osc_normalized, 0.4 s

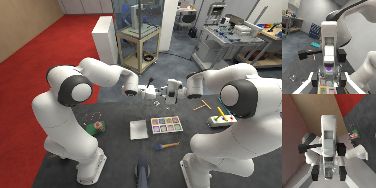R 480 -126 1112, 0 100 0, -44 0 -90, 39. L 480 -104 1112, 1 -100 0, -90 -1 44, 39. Camera -82 4 1730, 65 4 -76, 6 -100 0

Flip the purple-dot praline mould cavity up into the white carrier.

[0.000, 0.000, 0.000, 0.002, 0.003, -0.002, 1.00, 0.002, 0.001, 0.003, -0.003, -0.001, -0.011, -0.41]
